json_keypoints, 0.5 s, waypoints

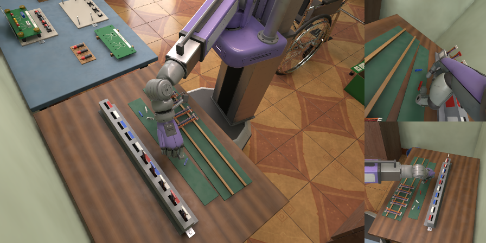R 499 437 828, 0 4 -100, 6 100 4, 10, tips 17 27 104, 18 69 105, 6 36 87, -8 31 78, -19 33 70. Base. Camera 703 803 1593, -30 -50 -81, -90 43 7
{"arm": {"points": [498.2, 432.2, 947.5, 497.7, 422.4, 827.0, 499.5, 452.6, 828.3], "thumb": [17.4, 27.1, 104.0], "index": [17.6, 68.8, 105.4], "middle": [6.4, 36.0, 86.7], "ring": [-8.5, 31.1, 78.0], "little": [-18.5, 32.6, 70.3]}, "base": [0.0, 0.0, 0.000]}

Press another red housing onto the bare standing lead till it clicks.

{"arm": {"points": [498.0, 433.0, 927.5, 497.6, 423.4, 806.9, 499.4, 453.2, 808.2], "thumb": [17.4, 27.0, 104.1], "index": [17.5, 68.1, 105.4], "middle": [6.3, 36.1, 86.2], "ring": [-8.5, 31.0, 77.6], "little": [-18.3, 32.8, 70.9]}, "base": [0.0, -0.2, 0.000]}
